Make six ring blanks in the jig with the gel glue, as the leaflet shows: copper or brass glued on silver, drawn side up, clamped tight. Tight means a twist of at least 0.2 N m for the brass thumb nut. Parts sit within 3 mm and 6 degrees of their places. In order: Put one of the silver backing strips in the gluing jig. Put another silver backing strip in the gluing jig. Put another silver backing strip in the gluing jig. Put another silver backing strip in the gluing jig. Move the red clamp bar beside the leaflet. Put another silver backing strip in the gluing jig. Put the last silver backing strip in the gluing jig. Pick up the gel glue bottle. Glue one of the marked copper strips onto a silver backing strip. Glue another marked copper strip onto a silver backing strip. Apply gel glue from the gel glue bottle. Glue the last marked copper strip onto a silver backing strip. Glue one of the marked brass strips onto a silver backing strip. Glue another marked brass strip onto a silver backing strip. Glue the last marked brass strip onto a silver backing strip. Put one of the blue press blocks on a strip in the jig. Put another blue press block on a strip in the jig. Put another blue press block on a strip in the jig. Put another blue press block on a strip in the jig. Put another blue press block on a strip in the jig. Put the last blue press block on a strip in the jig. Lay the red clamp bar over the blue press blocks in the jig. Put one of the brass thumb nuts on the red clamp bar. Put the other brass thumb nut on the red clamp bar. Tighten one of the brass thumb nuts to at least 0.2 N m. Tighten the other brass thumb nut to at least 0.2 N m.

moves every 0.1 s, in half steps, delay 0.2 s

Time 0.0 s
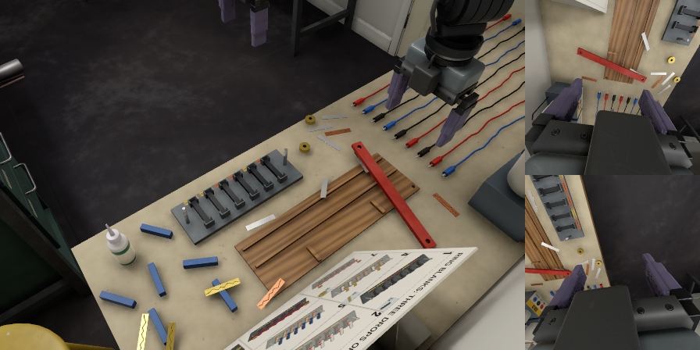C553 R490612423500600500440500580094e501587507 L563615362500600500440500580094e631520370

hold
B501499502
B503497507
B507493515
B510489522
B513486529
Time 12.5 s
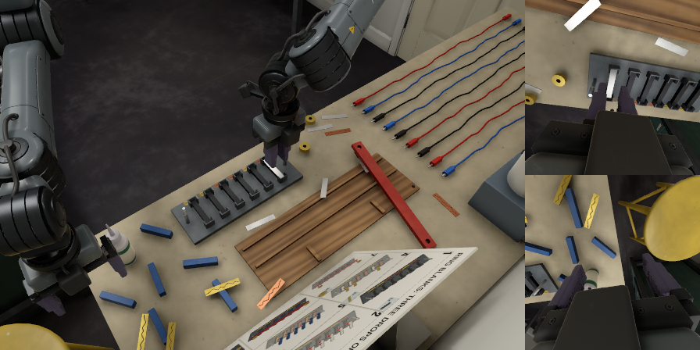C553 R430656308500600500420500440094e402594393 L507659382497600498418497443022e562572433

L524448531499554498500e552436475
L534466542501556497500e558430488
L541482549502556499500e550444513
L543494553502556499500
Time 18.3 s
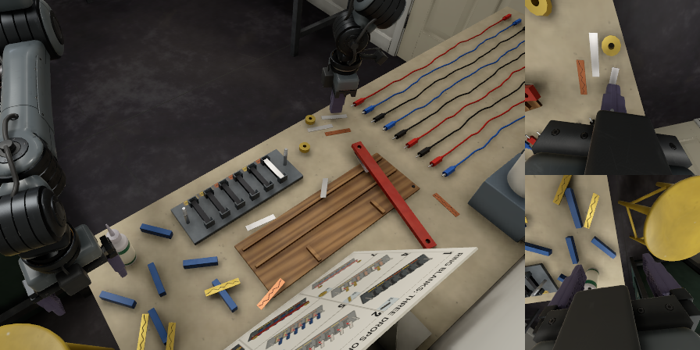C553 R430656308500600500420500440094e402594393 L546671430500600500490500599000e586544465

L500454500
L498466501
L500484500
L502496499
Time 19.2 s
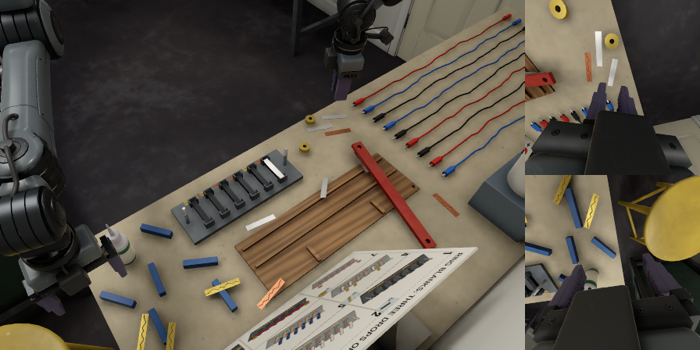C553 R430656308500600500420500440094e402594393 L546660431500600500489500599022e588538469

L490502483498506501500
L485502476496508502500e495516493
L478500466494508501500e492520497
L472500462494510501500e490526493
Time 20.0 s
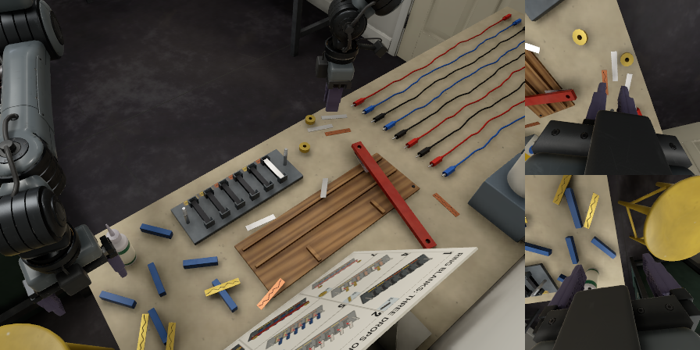C553 R430656308500600500420500440094e402594393 L538660418498600494501506600022e585546466

L456494439489512505500e473546499
L457490436489510505500e469548503
L457486438488508503500e465550505
L461486441488508503500e460550509
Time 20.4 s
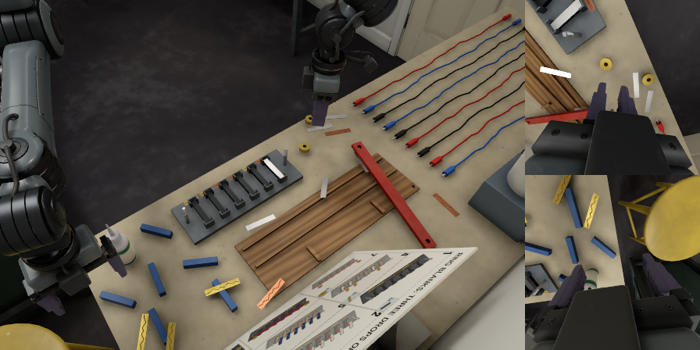C553 R430656308500600500420500440094e402594393 L529659404494599486510515598022e579556465

L467486445490506502500e456550515
L476486451490502502500e452548519
L486486458492500501500e449548527
L497490469494498501500e446544530
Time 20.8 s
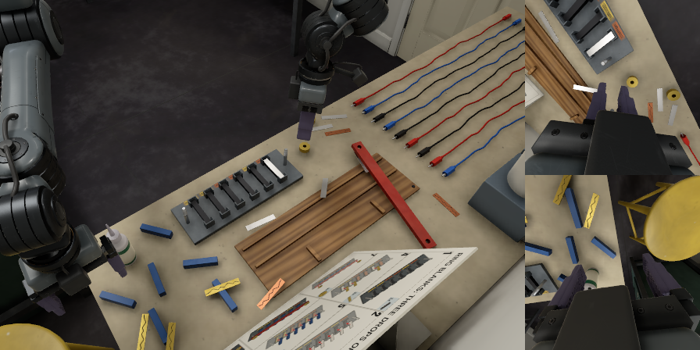C553 R430656308500600500420500440094e402594393 L521655391491597478515523596022e569567468

L507494477496496500500e443540534
L517498490497492499500e438536538
L528502503500490500500e438530543
L537508519504490498500e438526543
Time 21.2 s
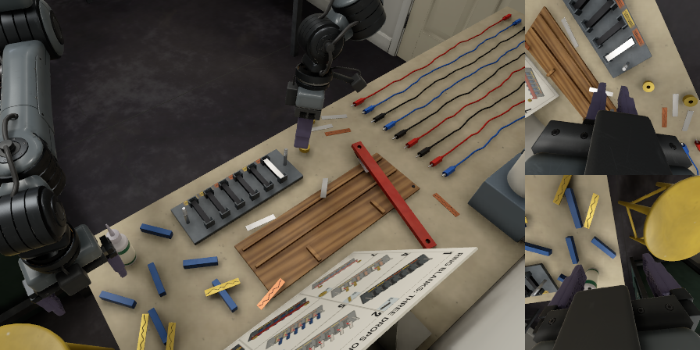C553 R430656308500600500420500440094e402594393 L521653385491596474512527596022e556577475

L543514533507490497500e437520545
L544518546509490496500e438514547
L546520559509488496500e441508546
L547522567512488497500e443504545
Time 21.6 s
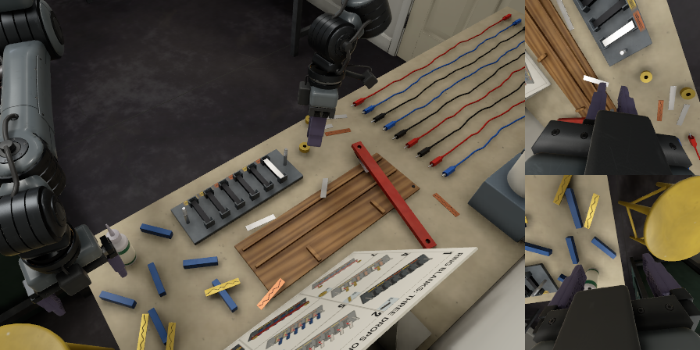C553 R430656308500600500420500440094e402594393 L529656391494597477505523597022e542581485

L544522575514490496500e446500541
L539520579514490496500e450496540
L534520581514490496500e454496535
L530516578514492498500e461494530
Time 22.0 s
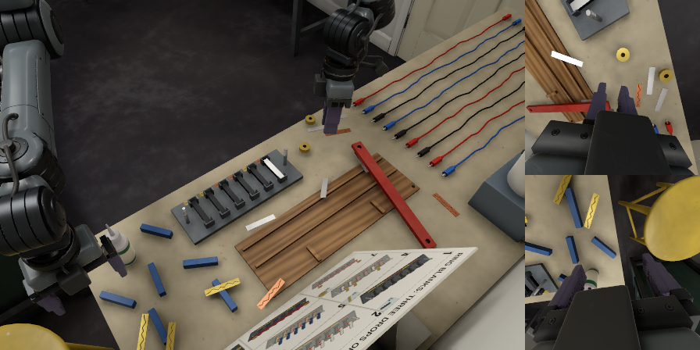C553 R430656308500600500420500440094e402594393 L539660406498599486497514599022e530581494

L524512570513492499500e466492526
L520510561510494498500e470492522
L514508553510496498500e477494517
L511504539508496499500e485496511
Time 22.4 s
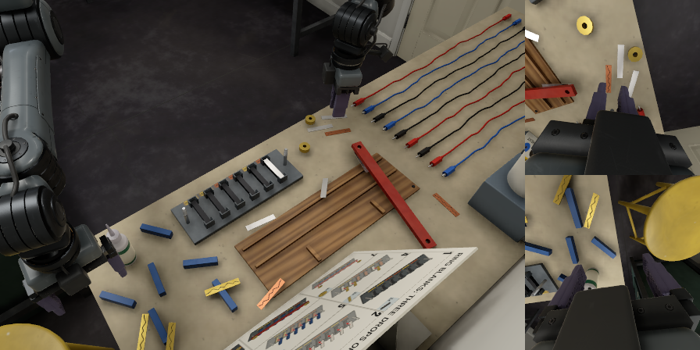C553 R430656308500600500420500440094e402594393 L545664423499600495491505599022e522580500

L505502522e490496507
L501502508
L501500502
hold
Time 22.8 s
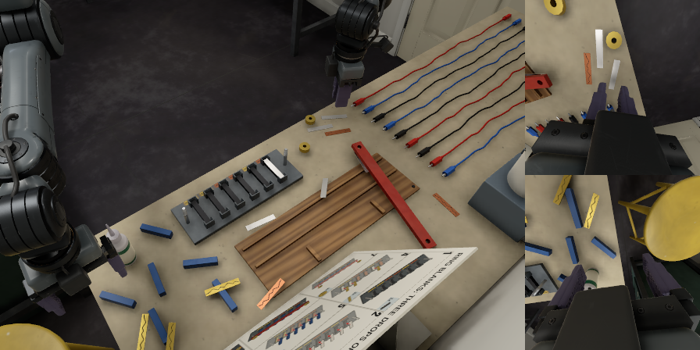C553 R430656308500600500420500440094e402594393 L547665431500600500489500599022e520579502

hold
L499514498
L499528498
L500536500
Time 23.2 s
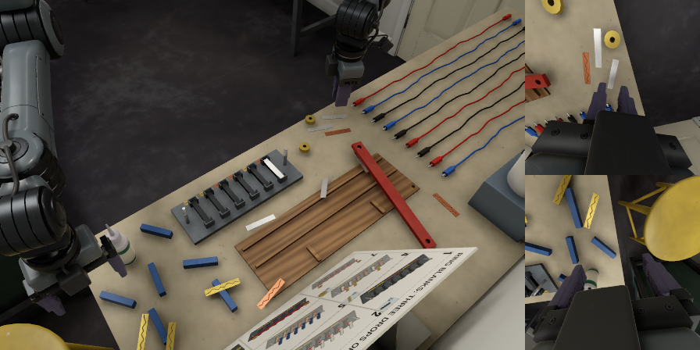C553 R430656308500600500420500440094e402594393 L547666431500600500489500599022e520578502

L500540500
L500538500
L500534500
L500526500
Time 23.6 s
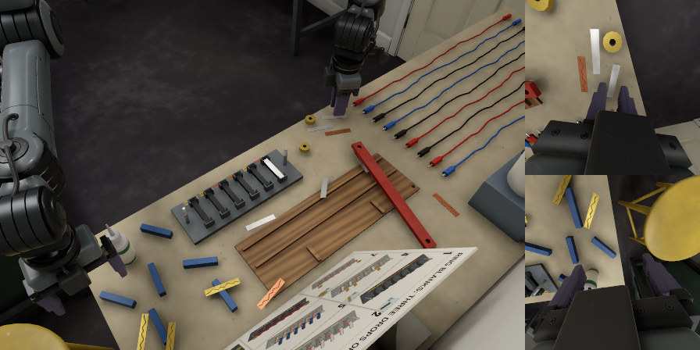C553 R430656308500600500420500440094e402594393 L547674430500600500489500599022e524578502

L500518500
L500510500
hold
hold
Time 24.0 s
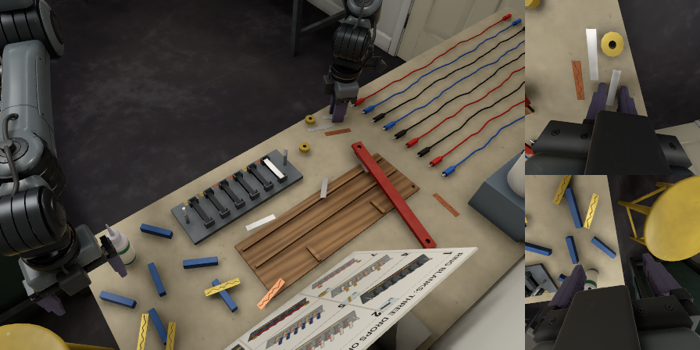C553 R430656308500600500420500440094e402594393 L547678430500600500489500599022e525578501

L500502500502502499478
hold
L500502500500500500500
hold
hold
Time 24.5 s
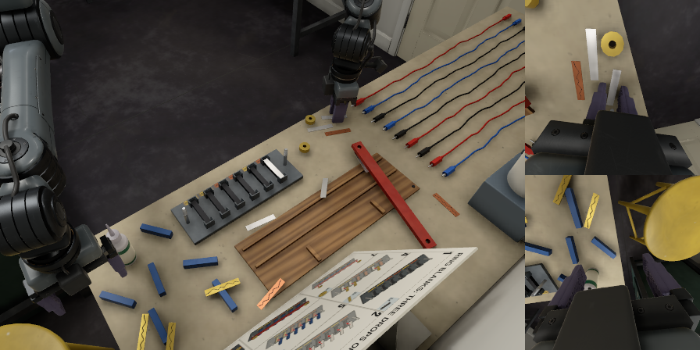C553 R430656308500600500420500440094e402594393 L547678430500600500490500599011e526578501

hold
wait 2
L499486503
L499466503
L499442498500494500500e467504504
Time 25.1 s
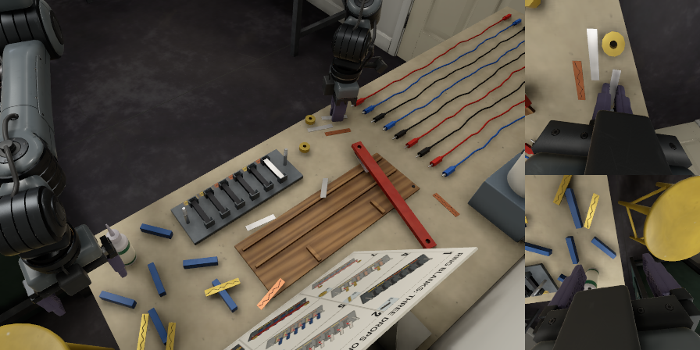C553 R430656308500600500420500440094e402594393 L547678430500600500489500599011e525578501

L498426496501484502500
L490426491501466502500
L484434483500450500500
L468462466502442499500e395540426
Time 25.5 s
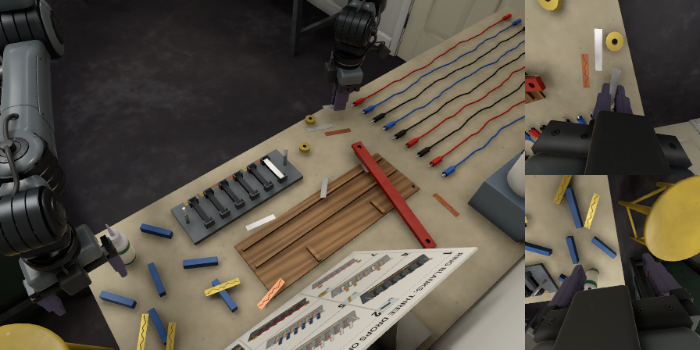C553 R430656308500600500420500440094e402594393 L547664430500600500480500598011e514581500

L453488453502440499500e397524436
L445498444502440499500e434506470
L445498445500442500500e486496502
L448498446500442500500e516496512
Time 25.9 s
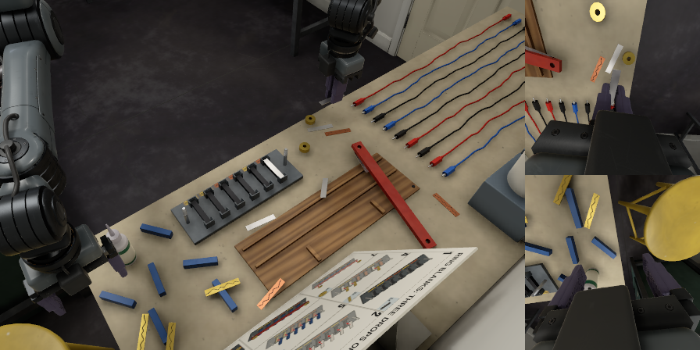C553 R430656307500600500420500440094e402594393 L538658422500600500441500580011e495586487

L448500446500442500500e526500508
L445500444500442500500e529506500
L445500445498442501500e534508492
L446500447497442499500e534510483
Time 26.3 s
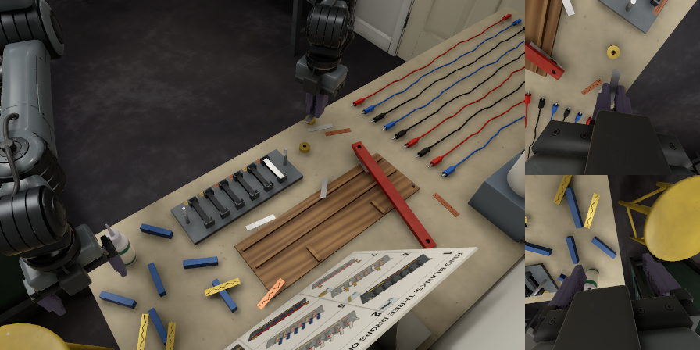C553 R430656308500600500420500440094e402594393 L527657409500600501411500547011e499586489

L447500445500442500500e531512476
L447500445500442500500e525514467
L445500445498442501500
L448506446500444500500
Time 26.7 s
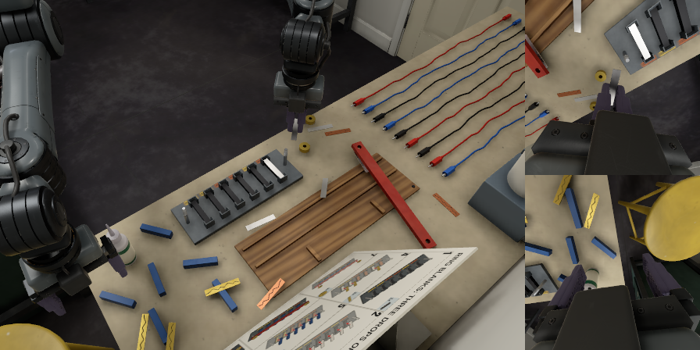C553 R430656308500600500420500440094e402594393 L515657397500600501400500503011e507589483

L449512448500444500500
L455526452499444498500
L461538460498448501500
L469538470498464501500
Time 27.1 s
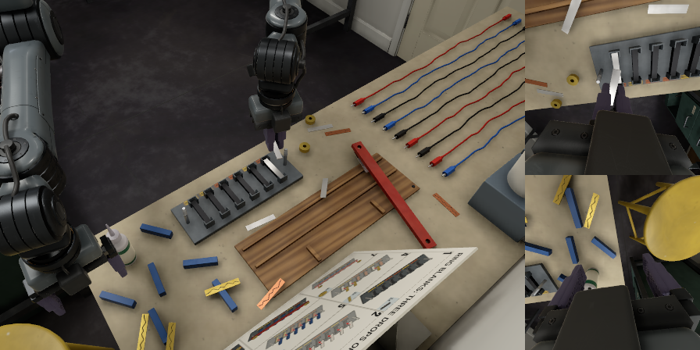C553 R430656308500600500420500440094e402594393 L504660385500600501408501460011e512592473

L477530477500482500500
L488516488500492500500
hold
hold
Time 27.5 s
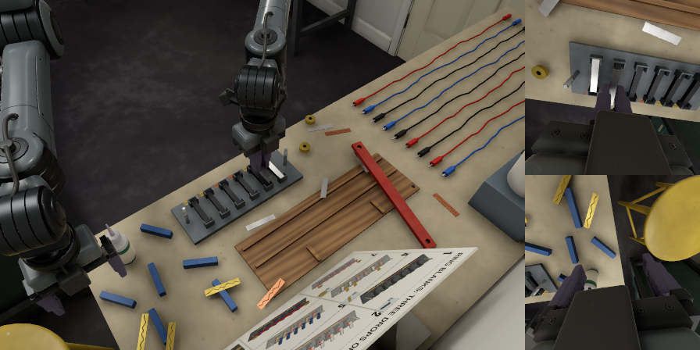C553 R430656308500600500420500440094e402594393 L498667379500600501420501440011e511593466

L500500500
L502502499
L502512499498502501500
L502520499
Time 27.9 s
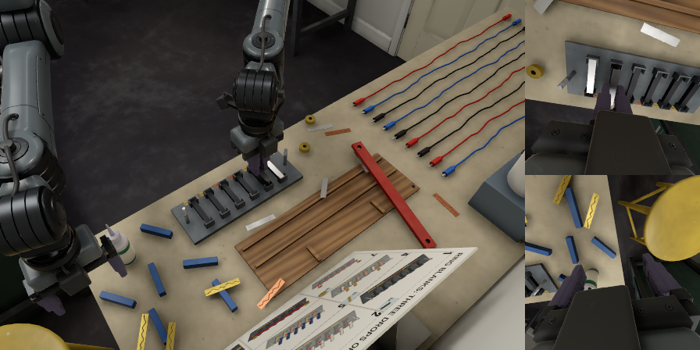C553 R430656308500600500420500440094e402594393 L497667379500600501420501439011e511593466

L501520502
L500516500
L500516500
L500514500
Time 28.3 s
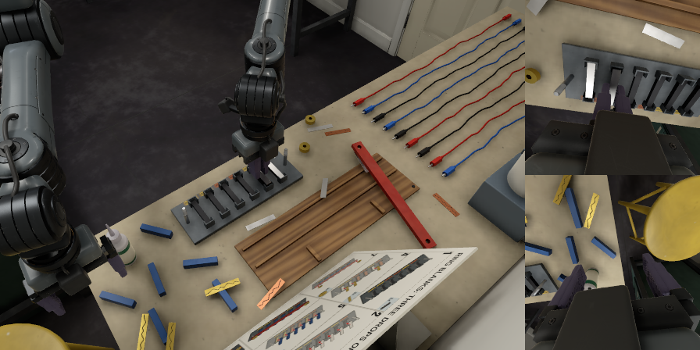C553 R430656308500600500420500440094e402594393 L498671379500600500420500440011e511593466

hold
hold
L500502500500500500515
L500502500500500500511
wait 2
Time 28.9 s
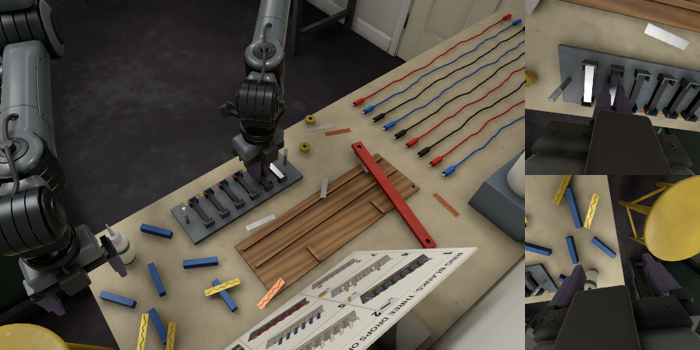C553 R430656308500600500420500440094e402594393 L498673379500600500420500440011e511593465

hold
hold
L500498500
L500486500
L504474500499502498500
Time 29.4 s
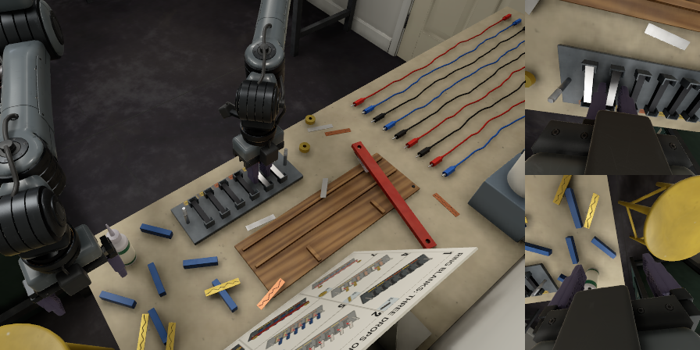C553 R430656308500600500420500440094e402594393 L498673379500600500420500440022e511593465

L519466498495510498500
L535466500489520496500
L552476499483530492500
L563488494480540489500
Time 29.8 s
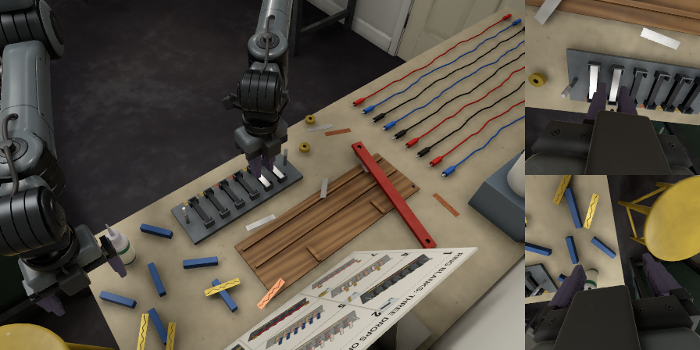C553 R430656308500600500420500440094e402594393 L502667379502600496415499447022e514593469

L567494494478546486500e575482530
L566498495478546484500e591474528
L568500496477546482500
L566502495479544481500
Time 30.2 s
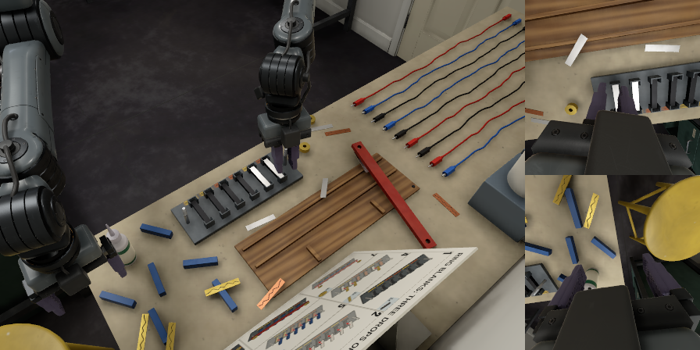C553 R430656308500600500420500440094e402594393 L516665378508597478403503477022e530589476

L561506495480542480500
L555510496482538479500
L540514497486528484500
L524514500491516489500
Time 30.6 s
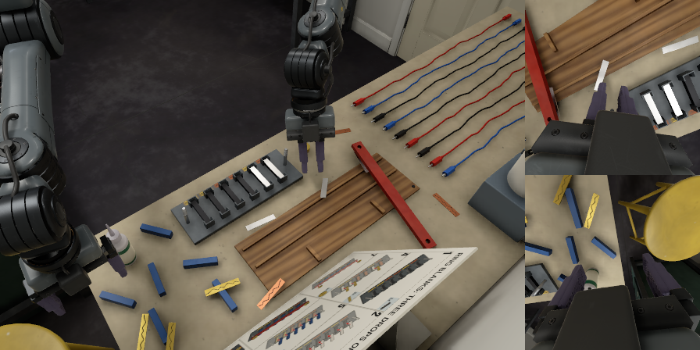C553 R430656308500600500420500440094e402594393 L530666377513591460402517508022e548581478

L511510500495508493500
hold
hold
hold
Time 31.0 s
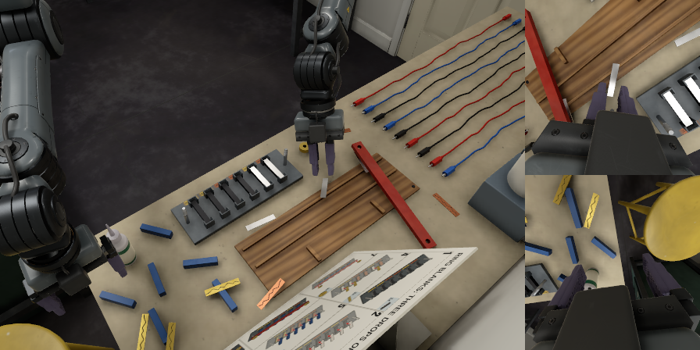C553 R430656308500600500420500440094e402594393 L533668377514588455404523515022e551579478

L500512496
L502524490
L501528487
L503526488
L502522490
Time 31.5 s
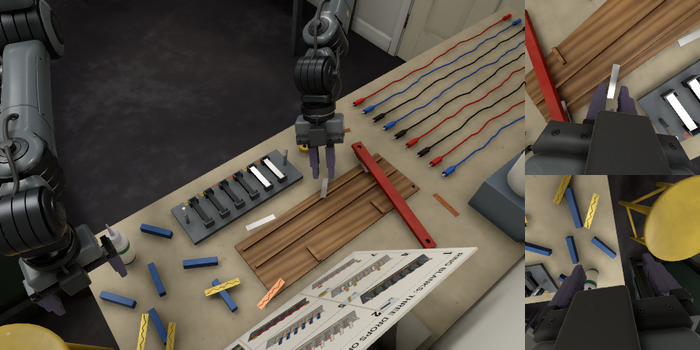C553 R430656308500600500420500440094e402594393 L533672376514588455404523515022e549581476

L501516493
L503508497
L502502499
hold
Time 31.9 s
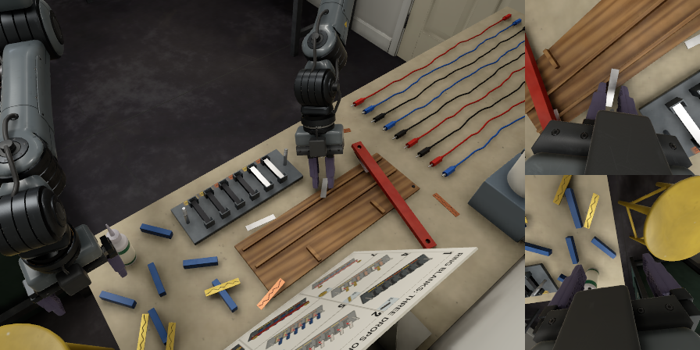C553 R430656308500600500420500440094e402594393 L534676374514588455404523515022e548582474

hold
L502500499500498500478
hold
hold
hold
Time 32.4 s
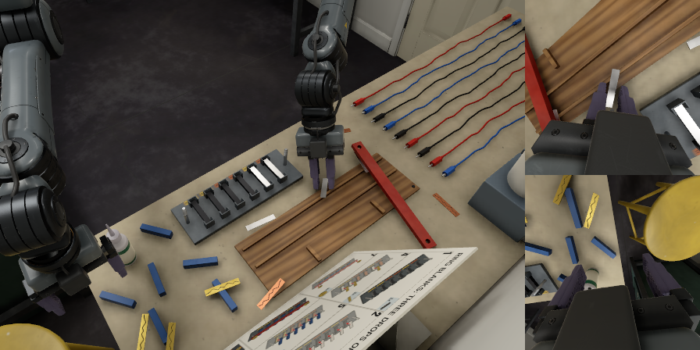C553 R430656308500600500420500440094e402594393 L534676374515588456404523514022e548582474

hold
hold
hold
hold
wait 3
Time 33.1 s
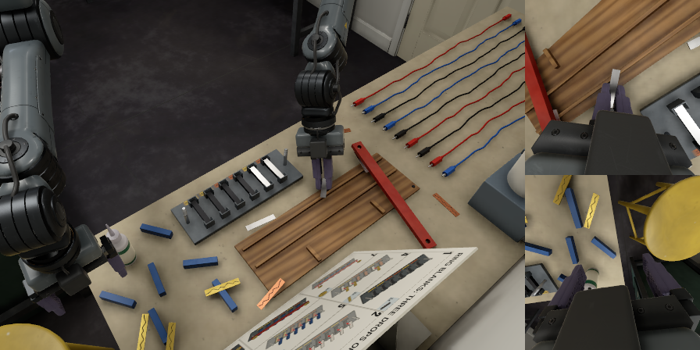C553 R430656308500600500420500440094e402594393 L534676374515588456404523514011e548582474

hold
L500484500
L497468499
L489456500503492503500
L477450502505480507500
L457460501507472510500
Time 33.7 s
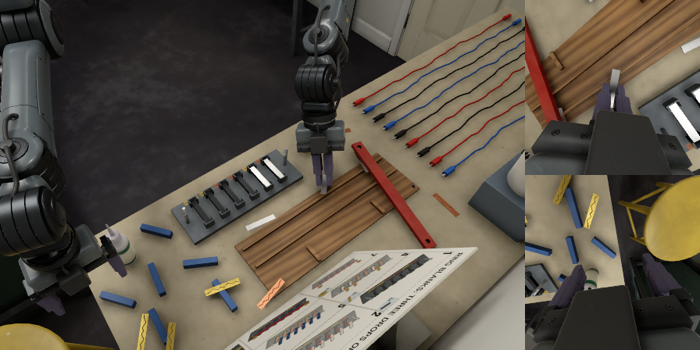C553 R430656308500600500420500440094e402594393 L533670374515589457403522512011e549581475

L443476499509468511500
L434488499509466511500
L432498499507466512500
L433502501507466512500
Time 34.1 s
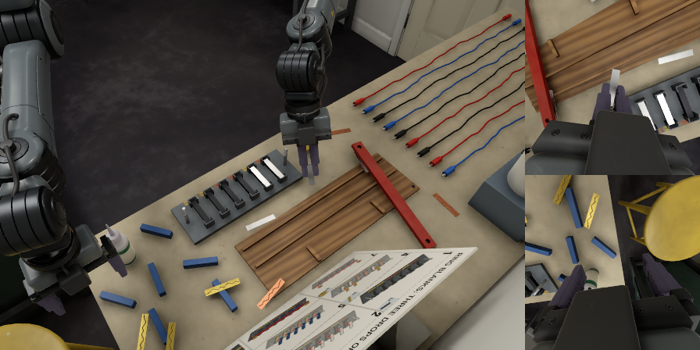C553 R430656308500600500420500440094e402594393 L521663373516593466401514490011e540586474

L432502499507466512500
L432500499509466511500
L432502499509466511500
L432504499507466512500
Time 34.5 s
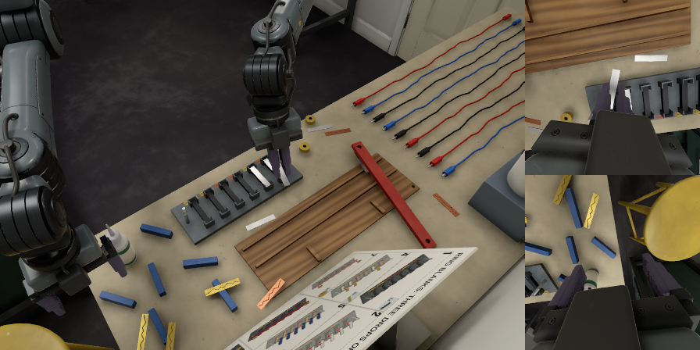C553 R430656308500600500420500440094e402594393 L506664373515596476407506465011e530590468

L435508500507466512500
L448514501507474510500
L464516498505482507500
L483510501503490503500
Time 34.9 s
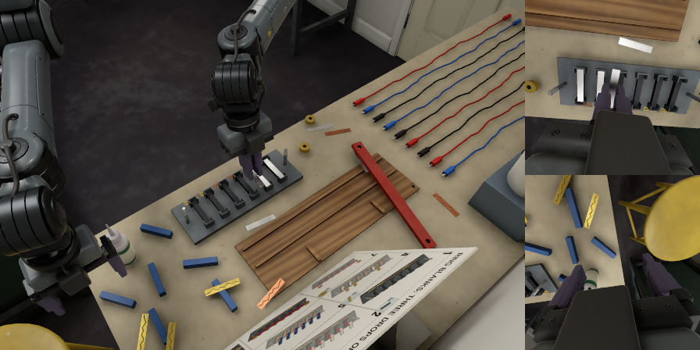C553 R430656308500600500420500440094e402594393 L493665373512598484418501443011e520593462

L494502501
hold
hold
L502510499502500504500
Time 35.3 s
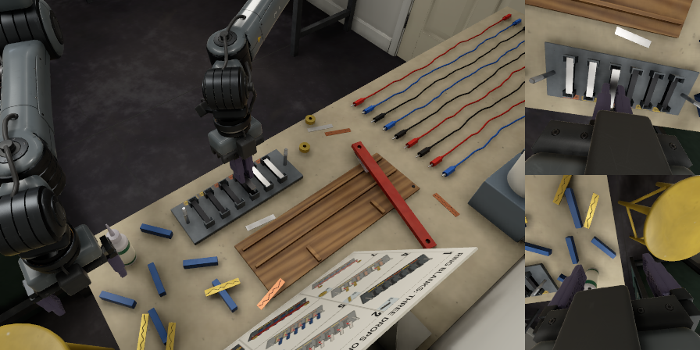C553 R430656308500600500420500440094e402594393 L490667373511598486420500440011e518593460

L502520499504500505500
L500522500
L500518500501500502500
L502516499
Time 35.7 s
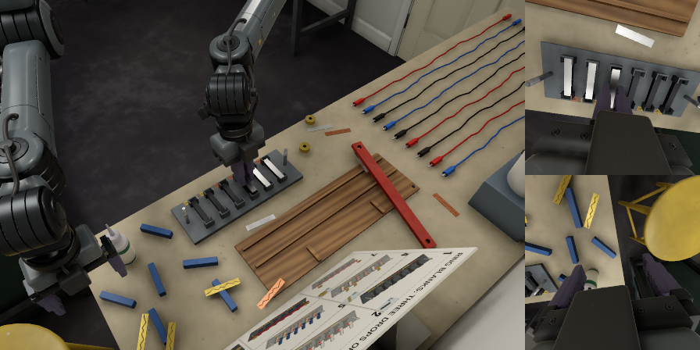C553 R430656308500600500420500440094e402594393 L490670373509599488420500440011e514593461

L500514500
hold
hold
L500502500500502500514
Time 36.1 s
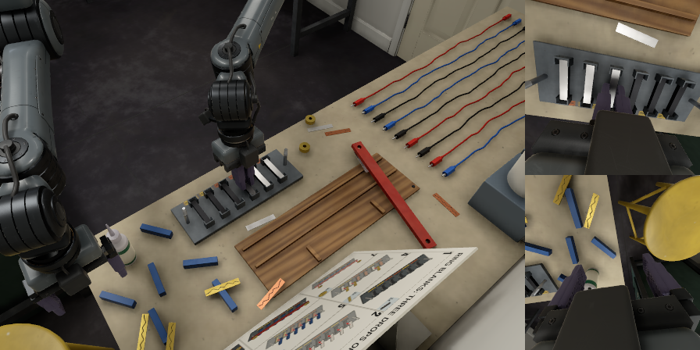C553 R430656308500600500420500440094e402594393 L490673373508599488420499440011e513593461

L500502500500502500511
L500502500500500500500
hold
L500498500
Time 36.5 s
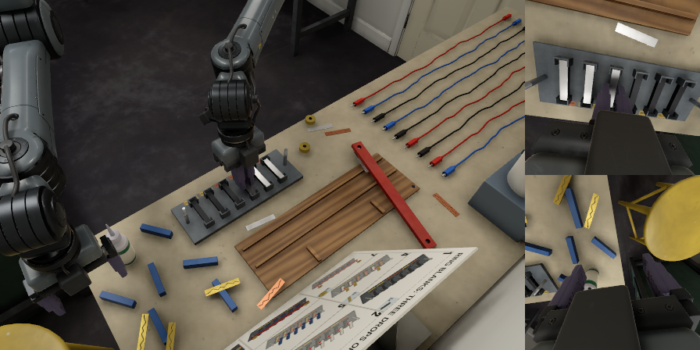C553 R430656308500600500420500440094e402594393 L490673373508599488420499440025e513594461

L500484500
L503468501500502500500
L506452504502514499500
L511444510504528498500
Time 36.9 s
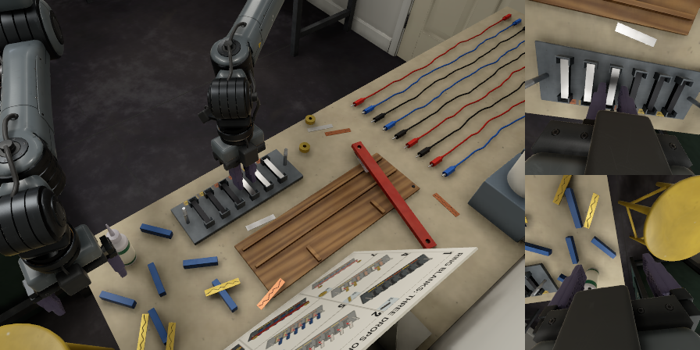C553 R430656308500600500420500440094e402594393 L491669373508599488420499441022e514593462

L527450525505542496500
L540462541507552497500
L550480550509558496500
L554494553507558497500
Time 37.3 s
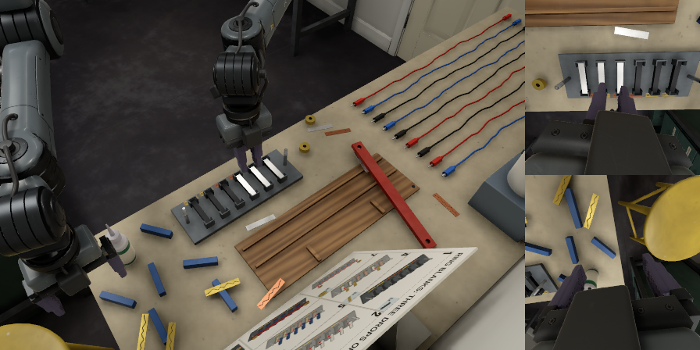C553 R430656308500600500420500440094e402594393 L496658378507599490406503467022e521592469

L554500553507556497500
L555500555507556497500
L556500552505556498500
L554502553506556499500
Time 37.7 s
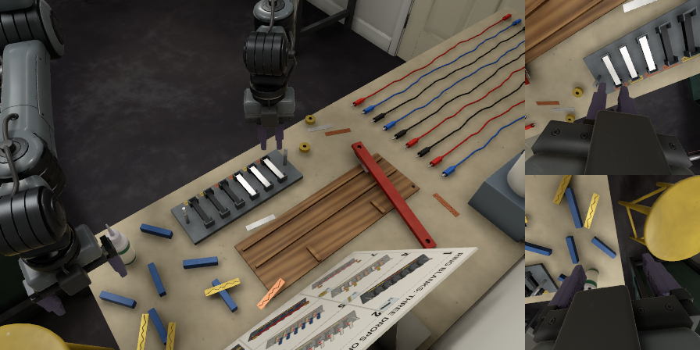C553 R430656308500600500420500440094e402594393 L508658390505600493401506511022e519588483

L554502553506556499500
L554500553506556499500
L554502553505558498500
L554510553504558498500
